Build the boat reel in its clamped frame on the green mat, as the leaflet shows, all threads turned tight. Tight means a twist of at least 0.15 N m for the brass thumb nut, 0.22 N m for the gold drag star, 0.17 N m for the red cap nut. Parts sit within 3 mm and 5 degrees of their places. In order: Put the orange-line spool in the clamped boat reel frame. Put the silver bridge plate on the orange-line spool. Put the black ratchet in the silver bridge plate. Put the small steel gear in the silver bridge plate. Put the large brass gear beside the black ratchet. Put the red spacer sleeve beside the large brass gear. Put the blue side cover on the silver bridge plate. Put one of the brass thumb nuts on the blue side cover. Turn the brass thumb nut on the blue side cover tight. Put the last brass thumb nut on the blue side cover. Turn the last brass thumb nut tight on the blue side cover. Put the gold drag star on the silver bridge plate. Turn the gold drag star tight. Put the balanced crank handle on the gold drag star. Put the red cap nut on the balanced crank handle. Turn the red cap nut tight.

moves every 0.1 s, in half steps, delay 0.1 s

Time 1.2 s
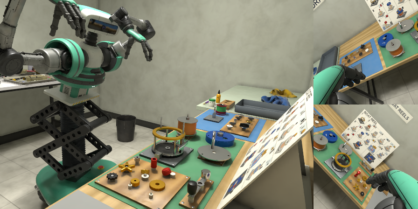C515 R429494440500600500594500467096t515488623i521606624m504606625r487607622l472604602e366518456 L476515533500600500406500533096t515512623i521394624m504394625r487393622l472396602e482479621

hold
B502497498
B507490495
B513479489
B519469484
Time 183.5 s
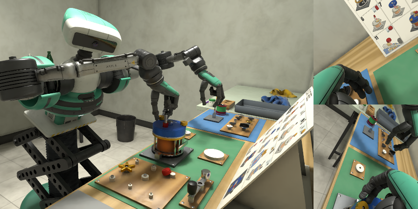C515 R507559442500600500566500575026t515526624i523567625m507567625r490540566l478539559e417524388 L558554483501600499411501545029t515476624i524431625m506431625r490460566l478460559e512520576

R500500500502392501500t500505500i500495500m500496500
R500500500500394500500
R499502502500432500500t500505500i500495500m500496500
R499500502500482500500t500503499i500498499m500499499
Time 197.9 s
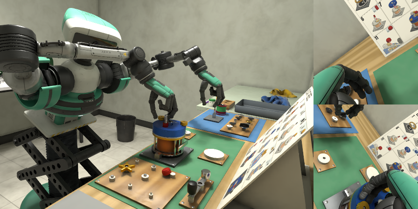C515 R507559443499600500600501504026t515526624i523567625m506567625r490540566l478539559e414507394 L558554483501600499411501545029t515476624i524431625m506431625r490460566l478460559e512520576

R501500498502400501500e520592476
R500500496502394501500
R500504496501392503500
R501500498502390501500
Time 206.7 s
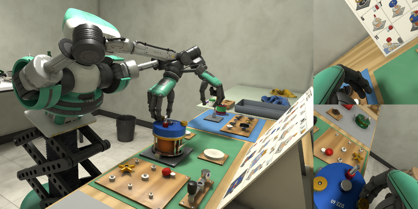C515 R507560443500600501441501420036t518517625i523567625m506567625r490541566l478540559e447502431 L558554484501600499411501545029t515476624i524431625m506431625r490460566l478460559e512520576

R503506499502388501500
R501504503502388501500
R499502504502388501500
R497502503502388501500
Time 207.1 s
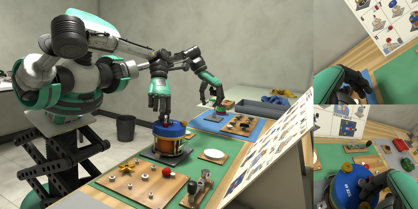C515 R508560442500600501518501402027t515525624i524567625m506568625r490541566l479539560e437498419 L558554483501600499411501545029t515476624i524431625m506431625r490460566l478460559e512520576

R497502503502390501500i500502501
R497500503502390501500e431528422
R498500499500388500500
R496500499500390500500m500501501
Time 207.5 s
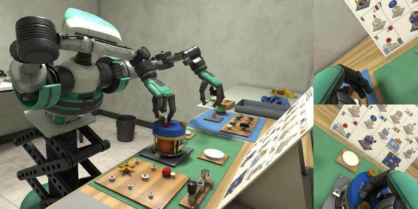C515 R507559443499600501584501446027t515526624i524569626m506567625r490541566l479539560e423501402 L558554483501600499411501545029t515476624i524431625m506431625r490460566l478460559e512520576

R496500499500394500500e452558445
R496500499502396501500i500499500
R498500499502396501500
R501500498501396498500e512578479
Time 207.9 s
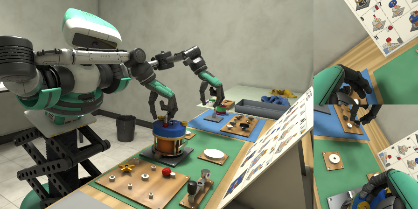C515 R506559443499600501598501522028t515526624i524568626m506568626r490541566l479539560e413513391 L558554483501600499411501545029t515476624i524431625m506431625r490460566l478460559e512521576

R500500496501394498500e537586493
R500500496502390501500
R499500497502390501500
R500500500500390500500
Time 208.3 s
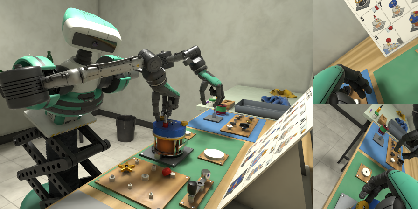C515 R506559442500600500552500586027t515526624i524568626m506568626r490541566l479539560e420529389 L558554483501600499411501545029t515476624i524431625m506431625r490460566l478460559e512520576

R500500500499390502500e586506556
R499498502499414502500e566488551
R499498502500458500500
hold
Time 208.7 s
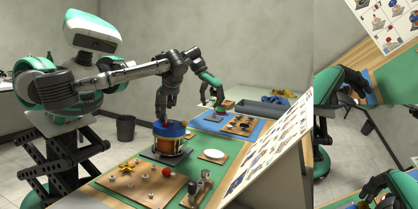C515 R507559442500600501486499599027t515526624i524568626m506568626r490541566l479539560e436531399 L558554483500600499411501545029t515476624i524431625m506431625r490460566l478460559e512521576

hold
hold
hold
R500500500499500502500t500502501i500496500m500497500
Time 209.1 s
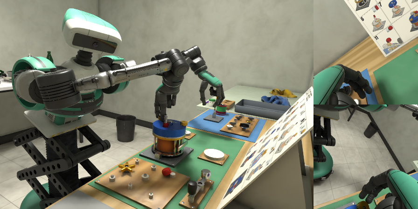C515 R506559442500600501484499599027t515526624i524568626m506568626r490541566l479539560e436531400 L558554483501600499411501545029t515476624i524431625m506431625r490460566l478460559e512521576

R500500500t500507501i500494500m500494500
R500500500499502502500t500507500i500493499
R500500500499512502500t500506500i500493500m500494500
R500502500498546499500t500508498i500496499m500497499
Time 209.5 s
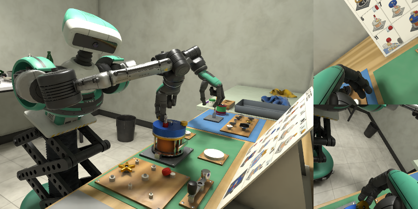C515 R507559442499600500486500599018t515530625i524562626m506563626r490541566l479539560e437531400 L558554483501600499411501545029t515476624i524431625m506431625r490460566l478460559e512521576

R500500500499582497500t502522493i498491497m499491496r500500498l500501498e433492451
R498500499501598498500t504527489i498489495m499488494r500500497l501500497
R500500500501600498500t507529489i498489496m498483492
R504500500501600498500t510532486i498489496m498477489r500500497l501500497e436470471
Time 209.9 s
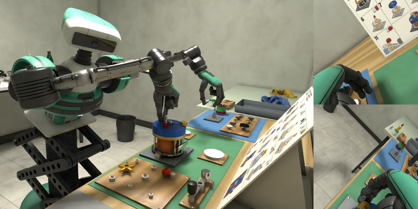C515 R506559442499600500543500590017t510532624i524558624m508568627r490541564l479539558e425529392 L558554483501600499411501545029t515476624i524431625m506431625r490460566l478460559e512520576

R509500499501600498500t513535484i498491496m497473486r500500497
R511500494499594497500t505534483i498491496m497475489l500500497e462454494
R511500487499584497500t499522488m495479490r500500497l500500498e479452505
R507498481497576497500t499515492m494484492l500500498e488458508
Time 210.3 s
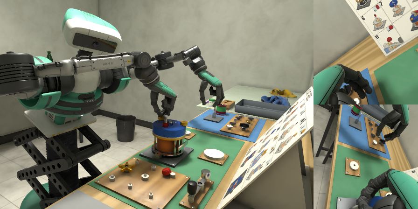C515 R506560446498600502590500543000t518551618i523557624m511561625r490540561l479539555e415522388 L558554484500600498411501545029t515476624i524431625m506431625r490460566l478460559e512521576

R507496475496568499500t501510495i498488495m495486493r500501497l500501498e499462513
R509498471496544499500t501507497i498489496m495486494r500501497l500501498e501476509
R508498469496520499500t499484507i501501502m496496500r500500505l500499505
Ri500502501l500499505
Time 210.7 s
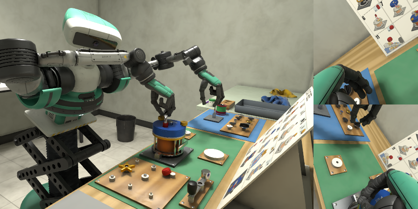C515 R507559446499600502600500508000t517551618i523557624m509559625r490541558l479540552e415515391 L558554485500600498411501545029t515476624i524431625m506431625r490460566l478460559e512520576

Rt496484506
Rt490482505m498496498l500500502
Rt487480506r500500502l501500502
R498498499500500500500t485477506i500498500m499495498
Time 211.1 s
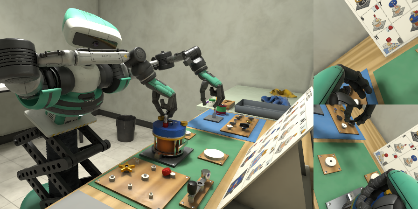C515 R508559444500600502600500506000t525548620i524560626m506560626r490540564l478539558e414514390 L558554483500600499411501545029t515476624i524431625m506431625r490460566l478460559e512520575

Rt483475506m500495498r500500502
R494502493t482475504l500500501
Rt484484501
Rt493497499
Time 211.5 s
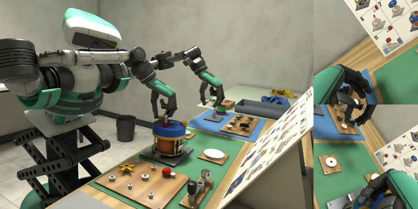C515 R507558444500600503600499506021t509524626i524558626m505560626r490540566l479539559e414514391 L558554483500600499411501545029t515476624i524431625m506431625r490460566l478460559e512520575

R498502495t506510499m500494497
R497502490t509513499
R497504486497502501500t509512499
Rt506510498m501494497
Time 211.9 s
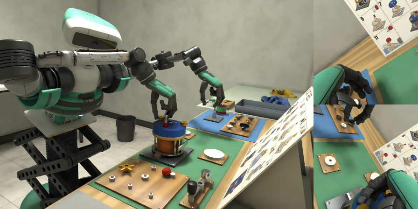C515 R507559443500600502600500506017t511527626i524558626m505560626r490540566l479539560e414515390 L558554483500600499411501545029t515476624i524431625m506431625r490460566l478460559e512520576

Rt504511498
Rt503511497m501493497
Rt503513497i500497499
Rt503508497i499503499m500499498
R500500500500498500500t502503497i500508498m500504498
R500500500500496500500i500509498m500506498
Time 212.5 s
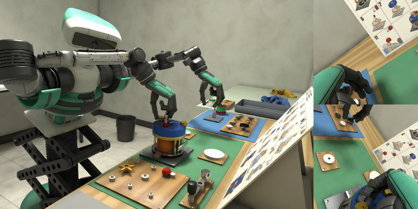C515 R507559442500600501600500505017t515529625i524560626m507560625r490540566l479539560e414515390 L558554483501600499411501545029t515476624i524431625m506431625r490460566l478460559e512520576

R502498501500496500500t502502498i500507500m499506499
R501498503500480500500t501502498i500502501m499505501
R499498502500442500500t501502499m499503502
R498498499500412500500t501501499
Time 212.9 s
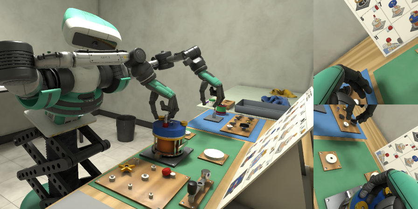C515 R507559442499600501599500513025t516528623i524569625m506567624r490540566l479539560e414516390 L558554483501600499411501545029t515476624i524431625m506431625r490460566l478460559e512520576

R499500497502400501500t500501500i500499500e523548496
R501500498503412499500t498497501i500496500m500497500
R502500501503452499500t498495502i500491500m500491500
Rt499502500i499498499m500497499r500500499
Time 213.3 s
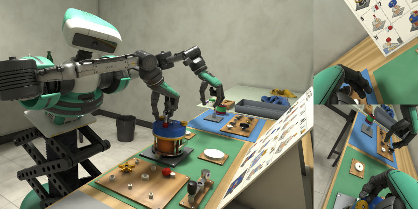C515 R507559442499600501570500571025t517528623i524567625m506568625r490540566l479539560e417525388 L558554483500600499411501545029t515476624i524431625m506431625r490460566l478460559e512521576

R497498501500498500500t501517496i499493498m500493497r500500497l500501498
Rt500503500i500497500m500497500r499500500l500501500
Rt499496501i500500501r500500501
Rt500507498i499498499m500498499r500500501l501500500
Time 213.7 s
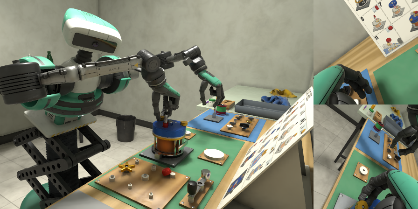C515 R507559442500600501565499576017t516530623i524562625m506561624r490540564l479539559e418526389 L558554483501600499411501545029t515476624i524431625m506431625r490460566l478460559e512520576

Rt502523492i498492496m500493495r500500497l500500498
Rt503528489i498489495m499490494l501500497
Rt502523492i499490497m499491496
R499498502500502500500r500500497l501501498
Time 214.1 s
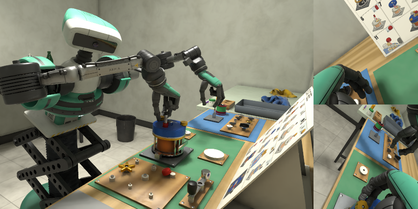C515 R507559442499600501565499576015t515531623i523562624m506560623r490540563l479540558e418526389 L558554483500600499411501545029t515476624i524431625m506431625r490460566l478460559e512521576

R500498500500506500500t503523491i498488496m500491496l500500498
R500498500500518500500t503526490i498486495m500488495r500500497l500500498
R501498503498542499500t503527489i498485495r500500497l500500498e478476496
R501498503498562499500t504528489l500501498
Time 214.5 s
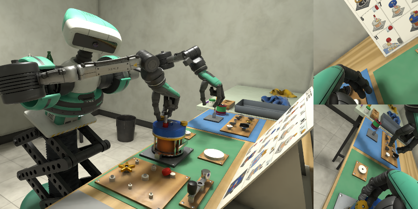C515 R507559442499600502570499571014t515532623i524562625m505559623r490540561l479540555e417526388 L558554483500600499411501545029t515476624i524431625m506431625r490460566l478460559e512521576

R502498501500572500500t506530488i497485495m500487495r500501497l500501498
R502498501500574500500t508532486i496486494m500486493l500501498e487458506
R502498501500574500500t511532486i496485494l500501498
R501498503500572500500r500501499e507454520
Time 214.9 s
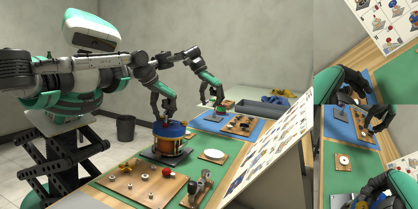C515 R507559442499600502596500529012t509533623i525560625m506558624r490541557l478541552e413518389 L558554483500600499411501545029t515476624i524431625m506431625r490460566l478460559e512520576

R501498503500570500500t515532486
R502498505500558500500
R502496507500530500500t518530486i496484493m499489495r499501499
R501496509t513529487i497484494m499489495
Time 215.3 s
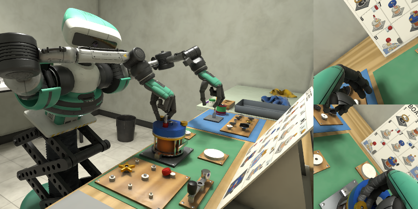C515 R507560441500600502598500479005t505537621i524559624m506554622r490542556l478542551e415510393 L558554483500600499411501545029t515476624i524431625m506431625r490460566l478460559e512520575

R501496509497500501500t513527489i497485495r500501499
Rt513525490m500491496
Rt513519493m500492497
Rt513514496i497489496m500494498
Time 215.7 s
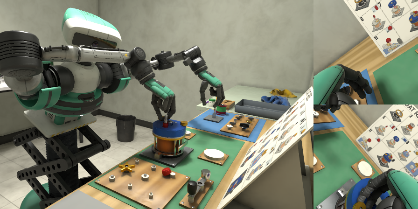C515 R508560441500600502597500475000t504544619i524557625m506552622r490543556l478542551e416510393 L558554483500600499411501545029t515476624i524431625m506431625r490460566l478460559e512520576

Rt509499501i499498498m499501499r500499503l500499501
Rt506483505i500509501m500511501r500498508l501498505
Rt504476506i501514501m500514501r500498506l501498507
Rt505473506i501514501m500513501l501498506
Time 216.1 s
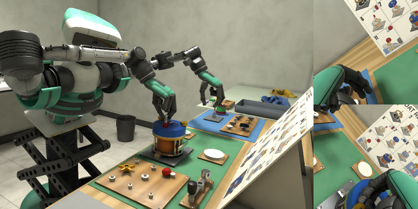C515 R508559441500600501597500475000t505547618i523558624m506558624r490541559l478541553e416510393 L558554483500600499411501545029t515476624i524431625m506431625r490460566l478460559e512520576

R495506509501500503500t508471506i500508500r500500502l500499504
Rt512472505i500502500r500500502l500500502
Rt516478503
R500500500t506499501r500500502
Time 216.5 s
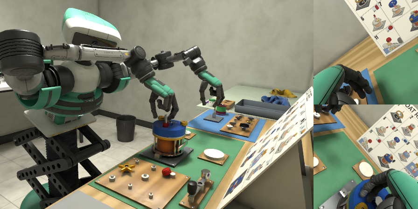C515 R507559442500600502597501475037t512519624i524571625m507571625r490540563l478539559e417510394 L558554483500600499411501545029t515476624i524431625m506431625r490460566l478460559e512520576

Rt500508500r500500502
Rt496511500
Rt497507499
hold
